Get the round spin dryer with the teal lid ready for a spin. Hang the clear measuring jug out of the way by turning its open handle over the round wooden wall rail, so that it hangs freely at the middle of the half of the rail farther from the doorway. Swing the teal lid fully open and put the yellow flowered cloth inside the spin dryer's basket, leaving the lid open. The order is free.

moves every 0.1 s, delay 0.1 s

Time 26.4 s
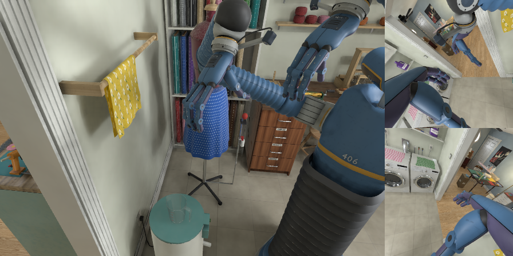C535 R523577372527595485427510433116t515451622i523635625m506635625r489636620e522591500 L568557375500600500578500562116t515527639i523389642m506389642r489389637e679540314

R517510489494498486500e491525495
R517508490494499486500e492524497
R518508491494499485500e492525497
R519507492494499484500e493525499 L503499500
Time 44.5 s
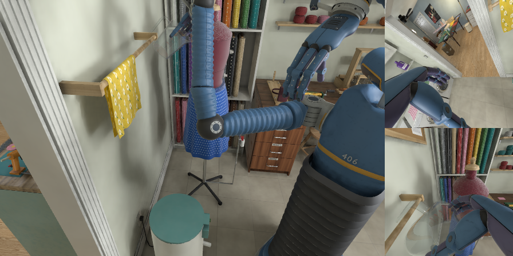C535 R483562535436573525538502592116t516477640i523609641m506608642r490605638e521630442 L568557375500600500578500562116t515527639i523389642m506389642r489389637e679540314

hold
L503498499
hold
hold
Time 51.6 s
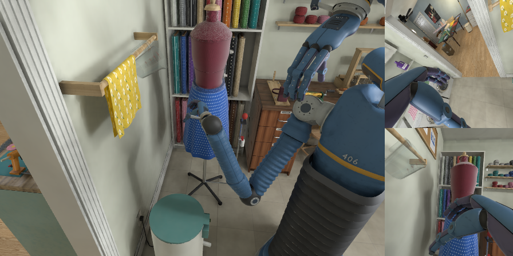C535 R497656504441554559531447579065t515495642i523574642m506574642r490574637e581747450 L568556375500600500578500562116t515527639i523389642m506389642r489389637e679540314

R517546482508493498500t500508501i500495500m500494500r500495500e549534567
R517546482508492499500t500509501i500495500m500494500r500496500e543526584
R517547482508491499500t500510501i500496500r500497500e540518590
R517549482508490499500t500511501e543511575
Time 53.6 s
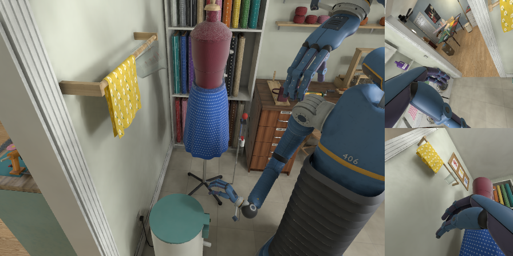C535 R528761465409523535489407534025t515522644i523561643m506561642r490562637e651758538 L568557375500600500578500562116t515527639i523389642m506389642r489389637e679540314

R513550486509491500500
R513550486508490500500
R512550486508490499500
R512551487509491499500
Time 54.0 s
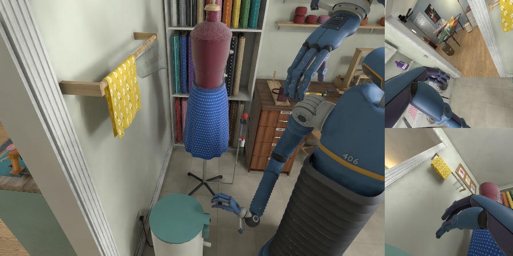C535 R533783458405519525486403520025t515522644i523561643m506561642r490562637e649758539 L568557375500600500578500562116t515527639i523389642m506389642r489389637e679540314

R510547490508491499500
R507541493507492499500
R505531495505494499500
R503520497503496499500
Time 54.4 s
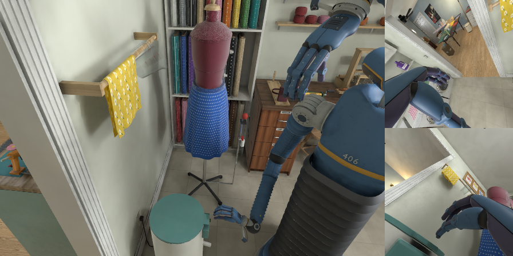C535 R537804453403517515484402506025t515522644i523561643m506561642r490562637e645759538 L568557375500600500578500562116t515527639i523389642m506389642r489389637e679540314

R501510499502498499500
hold
hold
R501498500
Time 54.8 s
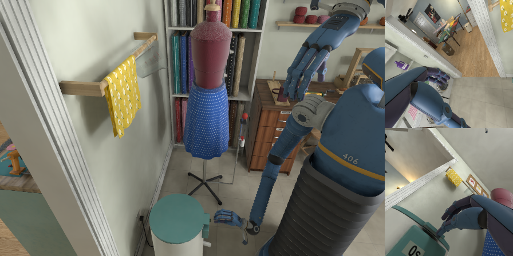C535 R538810452402517512483402502025t515522644i523561643m506561642r490562637e643759537 L568557375500600500578500562116t515527639i523389642m506389642r489389637e679540314

hold
hold
R500499499
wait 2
R500498500
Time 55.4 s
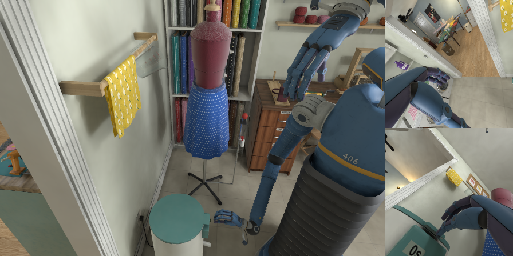C535 R538810452402518512483402502025t515522644i523561643m506561642r490562637e643759537 L568557375500600500578500562116t515527639i523389642m506389642r489389637e679540314

R497498501
R494499501
R489500501
R485500500
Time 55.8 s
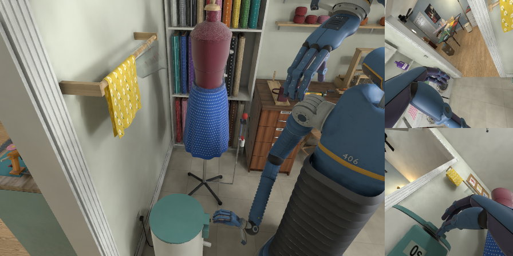C535 R536811452402518512482402502025t515522644i523561643m506561642r490562637e643759537 L568557375500600500578500562116t515527639i523389642m506389642r489389637e679540314

R485499501
R488498501
R492495501
R495492500
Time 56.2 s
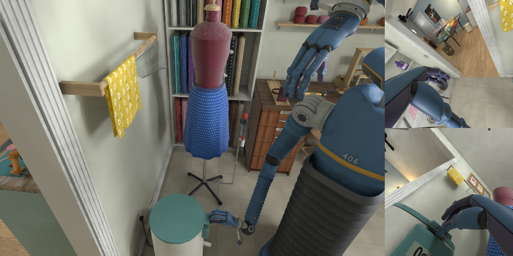C535 R530811452402517512483402502024t515522644i523561643m506561642r490562637e639759535 L568557375500600500578500562116t515527639i523389642m506389642r489389637e679540314

R495488501
R494484501t501503500
R492478501t501506500
R491475501t501500500i500498500m500498500r500499500
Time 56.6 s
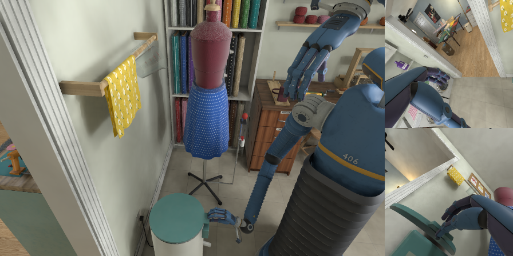C535 R528806453402518512482402502027t515519644i523561643m506561642r490562637e638759537 L568556375500600500578500562116t515527639i523389642m506389642r489389637e679540314

R490466501500500499500t500499500i500494500m500495500r500495500
R489458501499500496500t500498500m500495500
R487450502499500494500i500494500m500495500r500495500
R484444503499500492500i500494500m500495500r500495500
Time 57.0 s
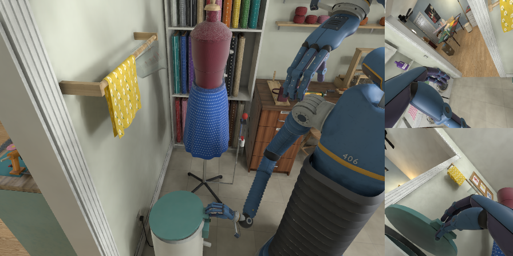C535 R523792453403523512478403503024t515517644i523555643m506556642r490557637e638756543 L568557375500600500578500562116t515527639i523389642m506389642r489389637e679540314

R481442503499500491500t500501500i500494500m500495500r500495500
R478443503499499491500i500494500m500495500r500495500
R474445503499499492500t499500500i500495500m500495500r500495500
R471447503499500492500i500496499m500495500r500495500
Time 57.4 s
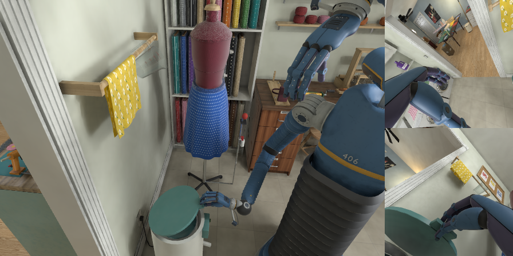C535 R515770454407536511464407504017t515517644i523548643m506550642r490551637e637752551 L568557375500600500578500562116t515527639i523389642m506389642r489389637e679540314

R467449504499500491500t500503500i500499498m500500499r500494500
R464451505498500491500t501508501i499498498m500500499r500495500e474498500
R461454505498500491500i499498499m500501499e466496499
R459457505499500491500t500508501i499497499r500498499e461495497
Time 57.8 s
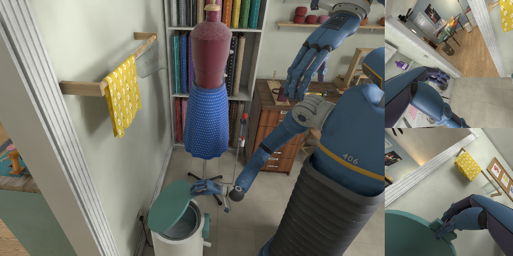C535 R501750456413548510452413506014t515518645i522546641m506548641r490546638e630751551 L568557375500600500578500562116t515527639i523389642m506389642r489389637e679541314

R456459506499500491500t500508500i499496498m500499499r500496498e456493496
R454463506499500491500t500508500i499495498e452491496
R452466506499500491500t500508500e450488495
R450469507499500491500t500509500m500499500e449486494
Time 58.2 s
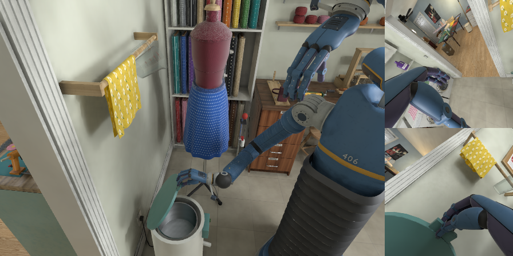C535 R482735458421560509440420507011t515520645i522545641m506547640r489546638e612748550 L568557375500600500578500562116t515527639i523389642m506389642r489389637e679541314

R448473507499500490500i499495498e449483493
R446476507499500490500r501495497e450481492
R445480507498501491500m500499500e452480491
R445484508498501491500
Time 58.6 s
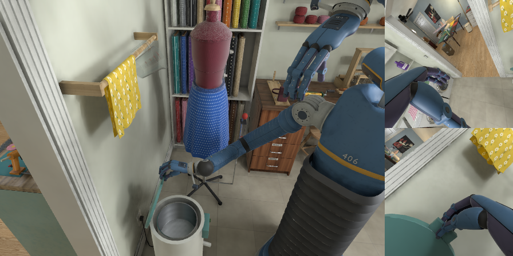C535 R460725461430571508429430508011t514520645i522545642m506547641r489546639e590741548 L568556375500600500578500562116t515527639i523389642m506389642r489389637e679540314

R448487507499500492500
R452491507499500493500
R461494506499500495500e472485490
R469496505500500496500
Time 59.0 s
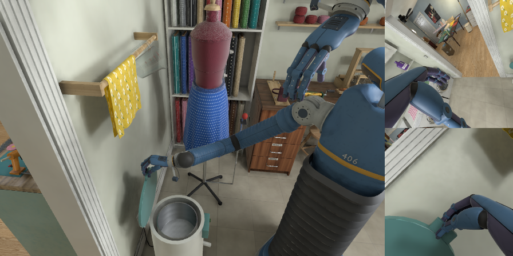C535 R438722463440580507421440510012t515520644i523545642m506547641r490547639e573733543 L568557375500600500578500562116t515527639i523389642m506389642r489389637e679540314

R476497504500500497500
R480498503500501498500t500507500i499496498r500495497
R485498502500501499500t500503500i500498499m500499499r500498499
R491498502t500499500i500501500m500501500r500500499
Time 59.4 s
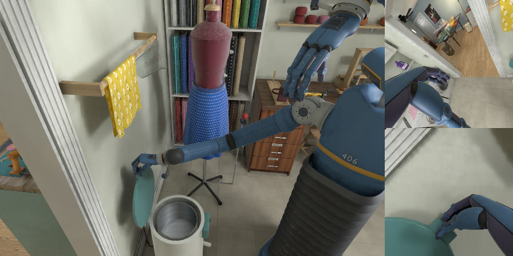C535 R428722464445583506417445510013t515519644i523546642m506548642r489548639e564728539 L568557375500600500578500562116t515527639i523389642m506389642r489389637e679540314

R497499501r500500499
R500499500m500501500r500500499
Rt499500500i500501500m500501500r500501500
Rt499498500i500503500m500503500r501503500
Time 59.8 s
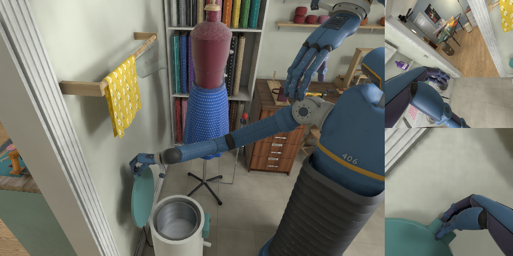C535 R426722465445583507417445510016t515517644i523547642m506549642r489549639e563728538 L568556375500600500578500562116t515527639i523389642m506389642r489389637e679540314

R501500500500500500500t499494500i500509500m500509500r501507499
Rt500489499i500515500m500515500r500513499
Rt500486498i500519500m500517500r500511498
Rt500488498i500517500m500515500r500513499
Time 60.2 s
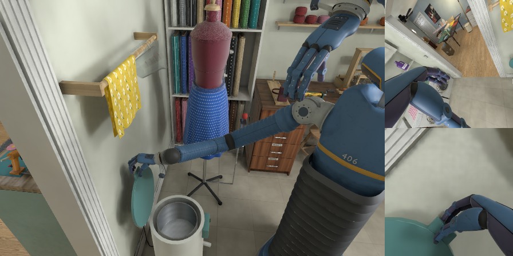C535 R426722465446584507417445510037t515508644i523560642m506561642r490560638e563728538 L568557375500600500578500562116t515527639i523389642m506389642r489389637e679540314

R502497499t500496500r500512500
R502495499t500501500
R502491499
R502485500t500503500
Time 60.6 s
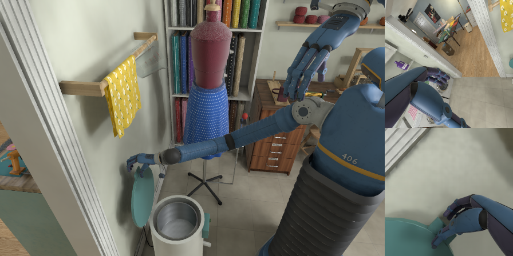C535 R426722465445583507417445510056t515502643i523573642m506573642r490573638e563728538 L568557375500600500578500562116t515527639i523389642m506389642r489389637e680540314

R503478500t500503501e493492502
R506469500t500503501e491490504
R512462499t500503500e492490504
R520457497t500503500e493491503
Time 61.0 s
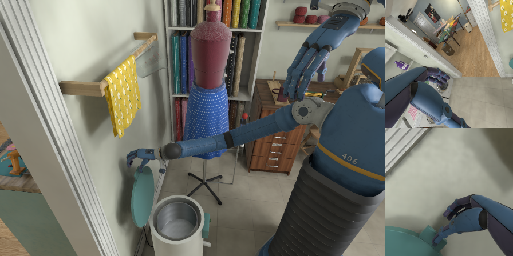C535 R428712465445583506417445510052t515506644i523573642m506573642r490573638e560725539 L568557375500600500578500562116t515527639i523389642m506389642r489389637e680540314

R526452496t500503500e493490504
R529450495e492489503
R530449495e490489501
R529448495e488487500
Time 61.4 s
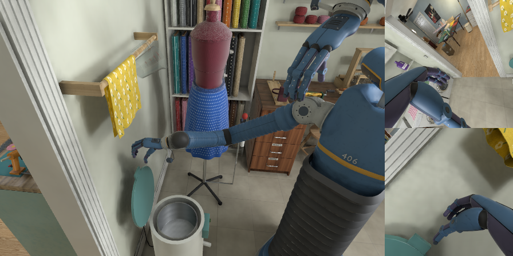C535 R438692463445583506417445510049t515509644i523573642m506573642r490573638e557720541 L568556375500600500578500562116t515527639i523389642m506389642r489389637e680540314

R528448496e485486498
R526446496e483484495
R525446495e481482492
R523444495e478479489
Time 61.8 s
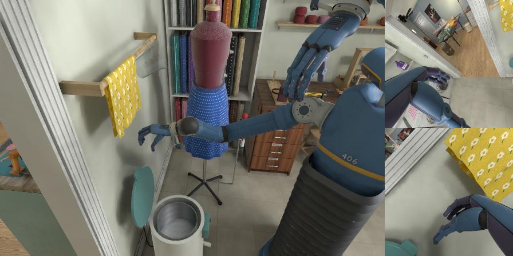C535 R449671461445583506417445510049t515509644i523573642m506573642r490573638e551714540 L568557375500600500578500562116t515527639i523389642m506389642r489389637e679541314

R522444495e477478488
R520444495
R518443495
R517442496
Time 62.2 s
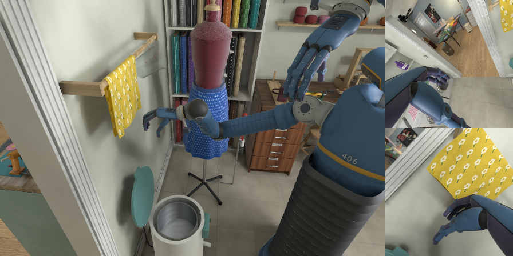C535 R458648459445583507417445510049t515509644i523573642m506573642r490573638e542705535 L568557375500600500578500562116t515527639i523389642m506389642r489389637e680540314

R515441496e475468482
R513441496
R512441496
R510441496
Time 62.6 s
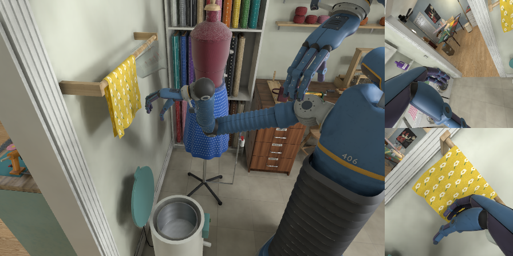C535 R463624458445583507417445510049t515509644i523573642m506573642r490573638e531691527 L568557375500600500578500562116t515527639i523389642m506389642r489389637e680540314

R507441496
R504441496
R502441496e483459479
R498441497
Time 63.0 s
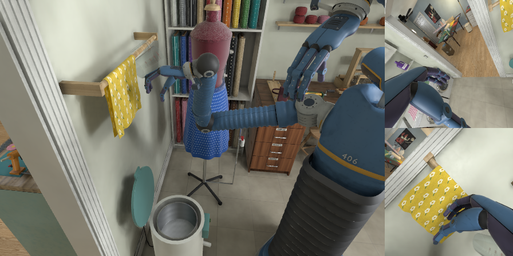C535 R465600456446584507417445510049t515509644i523573642m506573642r490573638e521674515 L568557375500600500578500562116t515527639i523389642m506389642r489389637e680540314

R494441498
R488443497500500499500
R481446498500500497500
R472452500499500494500
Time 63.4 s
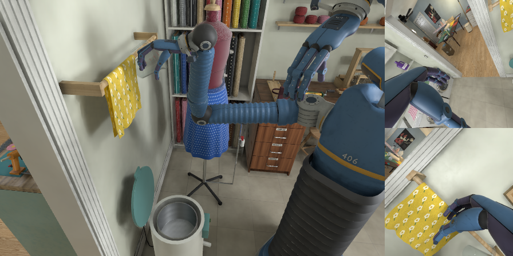C535 R461576455447585507416447510049t515509644i523573642m506573642r490573638e515655505 L568557375500600500578500562116t515527639i523389642m506389642r489389637e680540314

R463461502498500491500
R458472503498500489500
R458484504498500488500
R465493503498500491500
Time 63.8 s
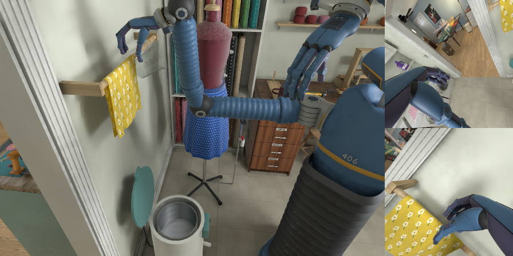C535 R445563456461592505409461512049t515509644i523573642m506573642r490573638e513636494 L568557375500600500578500562116t515527639i523389642m506389642r489389637e679540314

R476498503499500494500
R488500501
R496500500500500500500
hold
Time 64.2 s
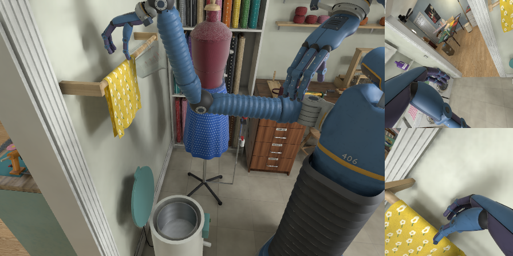C535 R436563457470595504406469512049t515509644i523573642m506573642r490573638e513628490 L568557375500600500578500562116t515527639i523389642m506389642r489389637e680540314

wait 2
R502498500500500500500
Rt500502500i500498500m500499500r500498500
R502501500t500505500i500495499m500496500r500496500
R502504500i500497499m500499500
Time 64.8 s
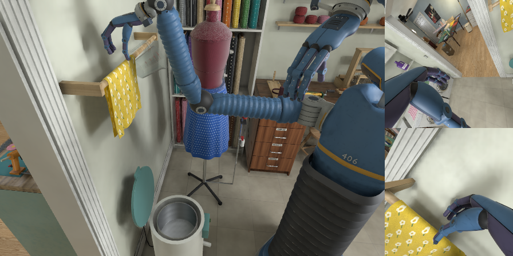C535 R436563457469595504406469512047t515511644i523572642m506572642r490572638e513628490 L568557375500600500578500562116t515527639i523389642m506389642r489389637e680540314

R500510501t500501500i500499500r500499500
R498516501t500501500m500500501r500499500e499515508
R497521501t500499500i500499501m500497501
R497522501t500502500i500499500m500499500r500498500
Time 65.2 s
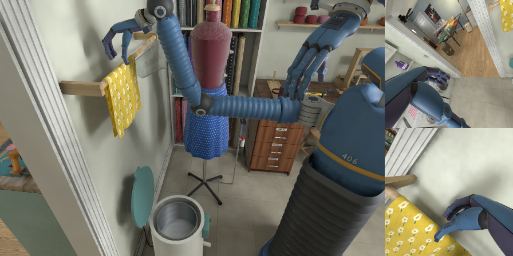C535 R435569457469595504406469512041t515514644i523570642m506571642r490570638e513632492 L568557375500600500578500562116t515527639i523389642m506389642r489389637e680540314

R497518500t500505500i500496500m500496500r500495500
R498514500i500495500m500494500
R500507500t499505500i500495500r500495500
R501503500t499505500i500495500m500494500r500495500
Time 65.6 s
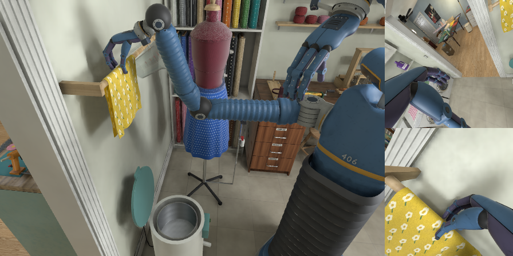C535 R433577457469595504406469512032t515518644i523565642m506565643r490565638e513640495 L568557375500600500578500562116t515527639i523389642m506389642r489389637e680541314

Rt499500500i500495500m500494500r499495500
Rt500499500i500495500m500494500r499495500
Ri500495500m500494500r500494500
Ri500495500m500494499r500494500
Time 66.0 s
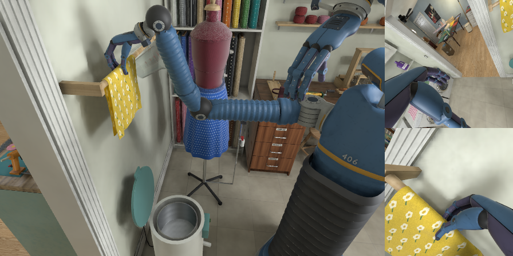C535 R433578457469595504406469512027t514517644i523559642m506559643r489560638e513641495 L568557375500600500578500562116t515527639i523389642m506389642r489389637e679541314

R502498499t500501500i500494500m500493499r500493499
R503497499t500501500i500494500m500493499r500498499
R503495499t500501500i500493499m499498499
R504494499i499496498m499496498r501497499
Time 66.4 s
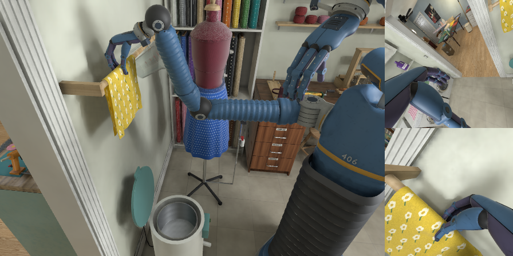C535 R432577458469595504406469512026t515515644i524556644m507556644r489558639e513640495 L568557375500600500578500562116t515527639i523389642m506389642r489389637e679541314

R505492499t501508501i498493497m499495497
R506491499t501515501i498490496m500493497r500497499
R506492499t501518501i498488495m500492496r500496498
R506493499
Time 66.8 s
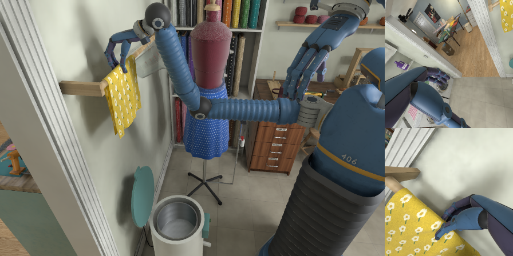C535 R432576458469595504406469512023t515519645i524556644m506557644r490556638e513639494 L568557375500600500578500562116t515527639i523389642m506389642r489389637e680541314

R505493499t501516500i498487495m500491496
R505493499
R505494499
R505494499t501515500i497487495m499491497
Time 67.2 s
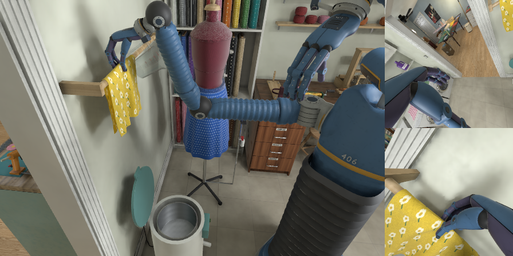C535 R433574458469595504406469512019t515522645i524555643m506555643r490553637e513638494 L568556375500600500578500562116t515527639i523389642m506389642r489389637e680541314

R504496499t501511500i498488496
R503497499t500506500
R502498500t500501500i500495499m500494499r500501501
R501498500t500502500i499496500m500495499
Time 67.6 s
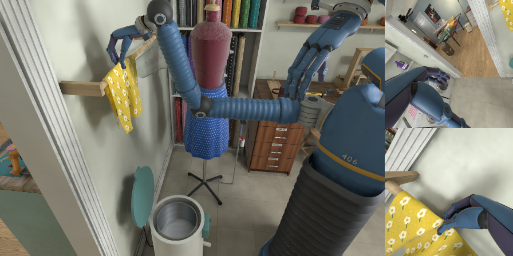C535 R434572457469595504406469512004t515529645i523546640m505549641r490553637e513637494 L568557375500600500578500562116t515527639i523389642m506389642r489389637e680541314

R502497500t500504500i499496500m500495500
R503497500t500506500i499496499r500499500
R503495500t501508499i499495498m500496499
R504493499t501509500i499494498m500496499
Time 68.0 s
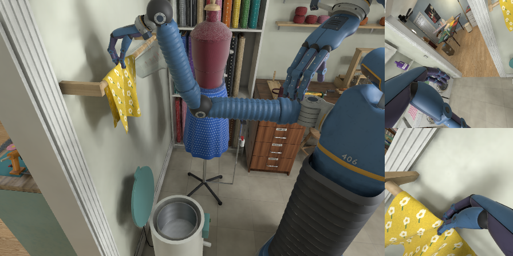C535 R434572457469595504406469512001t515528645i522544641m506545642r490553637e513636493 L568557375500600500578500562116t515527639i523389642m506389642r489389637e679541314

R505490499t501511500i499493498r500499499
R505488499t501513499i498492497m500496498r500498499
R506487500t501514499m500496498
R506487500t501515499i498491496m500495498
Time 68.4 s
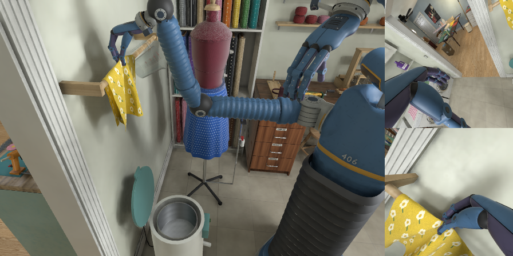C535 R435569457469595504406469512000t515529645i523544642m506543641r490552636e513634492 L568557375500600500578500562116t515527639i523389642m506389642r489389637e680541314

R505490499i498491496
R503493499t501515499
Ri497491496m500495498
hold
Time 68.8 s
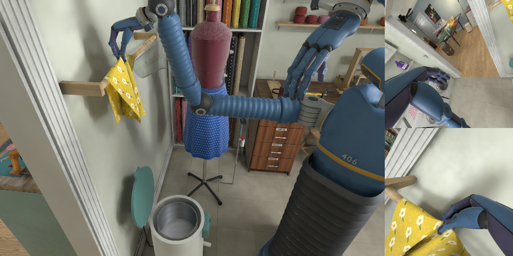C535 R436566457469595504406469512000t515530645i523544642m506543642r490551636e513631491 L568557375500600500578500562116t515527639i523389642m506389642r489389637e680541314

R503497500
Rt501516499i497491496
hold
hold
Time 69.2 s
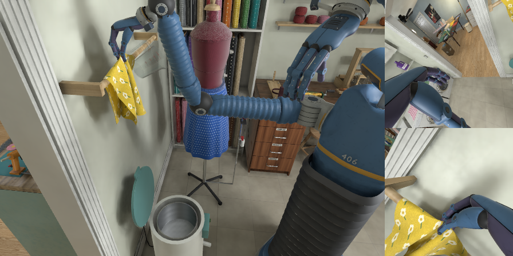C535 R436566457469595504406469512000t515529645i523543642m506543642r490551636e513631491 L568557375500600500578500562116t515527639i523389642m506389642r489389637e680541314

R503497499
hold
hold
R503498500
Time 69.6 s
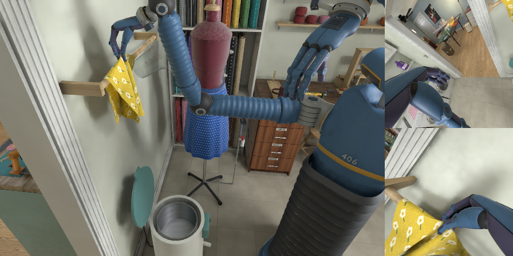C535 R436566457469595504406469512000t515529645i523543642m506543642r490551636e513631491 L568557375500600500578500562116t515527639i523389642m506389642r489389637e680541314

hold
hold
hold
R503496500
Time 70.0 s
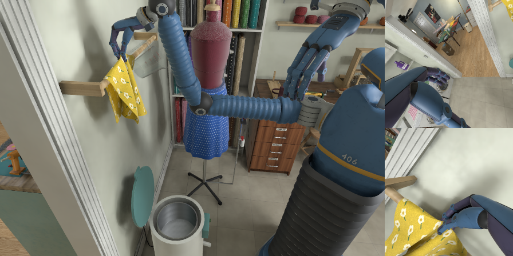C535 R436566457469595504406469512000t515529645i523543642m506543642r490551636e513631491 L568557375500600500578500562116t515527639i523389642m506389642r489389637e680541314

R504491499500500502500t501519498i496489495m499494497
R506485499501500505500t502520498
R511475499501500509500
R515465499502500513500i497489494
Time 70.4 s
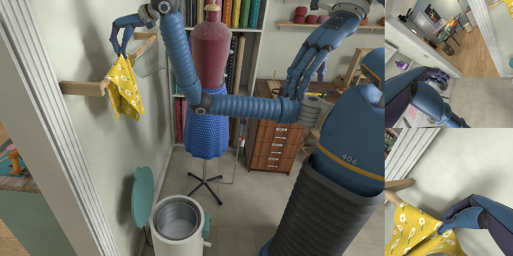C535 R437562457465594505407465512000t514529645i522543643m506542642r490551636e513630491 L568557375500600500578500562116t515527639i523389642m506389642r489389637e680541314

R522457499502500516500e501492506
R528454498502500518500e501493507
R534455497502500519500e501496508
R539461496503500520500e500502506
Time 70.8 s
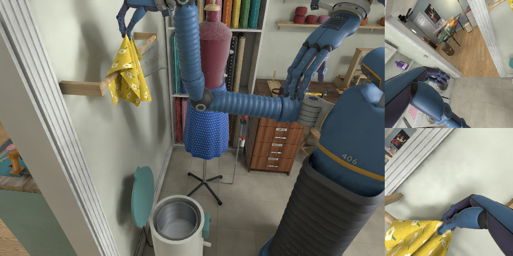C535 R446544456444582507418443510000t514529645i522543642m506542642r490551636e513626493 L568556375500600500578500562116t515527639i523389642m506389642r489389637e680540314

R545468495503500520500e500506509
R550475494502499519500
R553485494502499517500
R555492494502500515500
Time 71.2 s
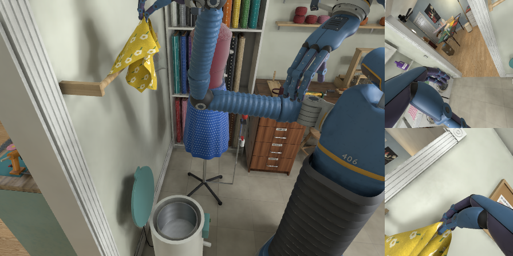C535 R463531454423563509438422508000t514529645i522543642m506542642r490551636e514627496 L568557375500600500578500562116t515527639i523389642m506389642r489389637e679541314

R554503494502500511500
R550514494501500507500
R543527494500500503500e500521512
R535537496
